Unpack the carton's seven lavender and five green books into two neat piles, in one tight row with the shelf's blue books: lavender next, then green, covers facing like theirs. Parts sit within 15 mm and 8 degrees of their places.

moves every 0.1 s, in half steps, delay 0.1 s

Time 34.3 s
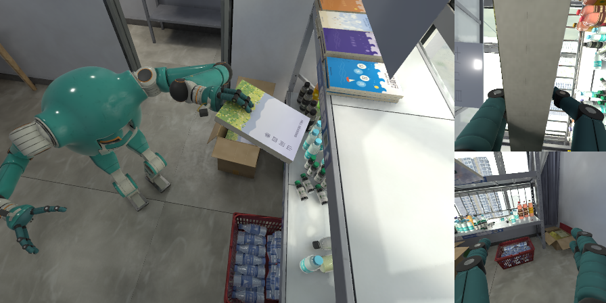C556 R346707306593507465464509407126t500425646i512574647m488574647e269721396 L520619373594492466508600497019t500537645i512501645m488500644e498653451

L515432510495476484500e494472469
L511452508496482486500e495482479
L505472503499490490500
L501486503
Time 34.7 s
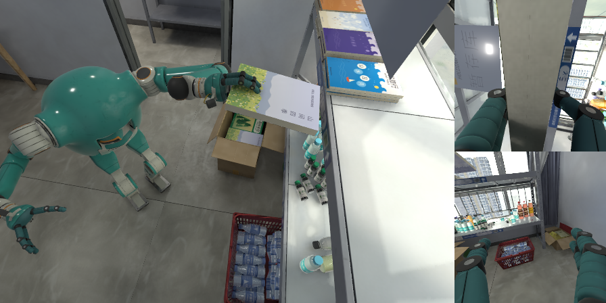C556 R346707306593507465464509407126t500425646i512574647m488574647e269720396 L523607375597484481516599496019t500537645i512501645m488500644e497649447

L499490502
hold
hold
L500496500498500495500
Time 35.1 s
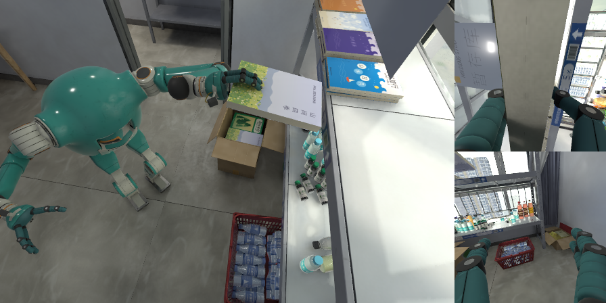C556 R346707306593507465464509407126t500425646i512574647m488574647e269720396 L523606375597483483517598496019t500537645i512501645m488500644e496648446

hold
L497496501500500496500
L497496501
L505498498500500496500
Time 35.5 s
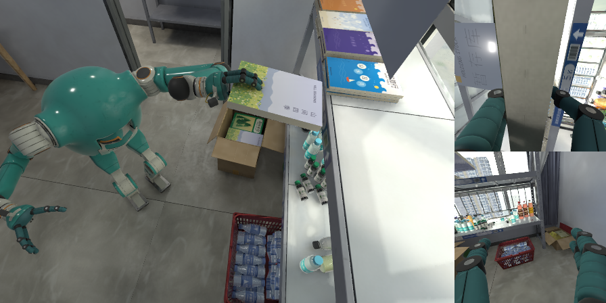C556 R346707306593507465464509407126t500425646i512574647m488574647e269720396 L523606375597482483518598496019t500537645i512501645m488500644e496649446

L539504487499498493500
L572512475499494493500
L590516469499494493500
L590516469499494490500e501512489
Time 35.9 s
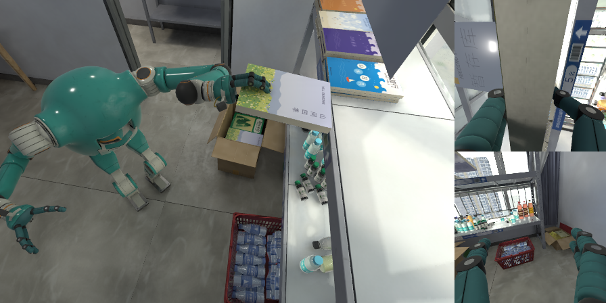C556 R346707306593507465464509407126t500425646i512574647m488574647e269720396 L532608373597480485520598497019t500537645i512501645m488500644e497651446

L588514472499494490500
L585514473499496493500
L580518475
L572520480500498496500
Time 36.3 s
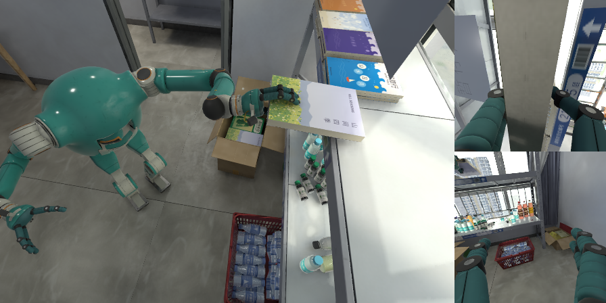C556 R346707306593507465464509407126t500425646i512574647m488574647e269721396 L552612366597477490523597497020t500537645i512501645m488500644e497654441

L564522487
L555522491498500499500
L542524493499500502500
L528524495501500503500e498504499
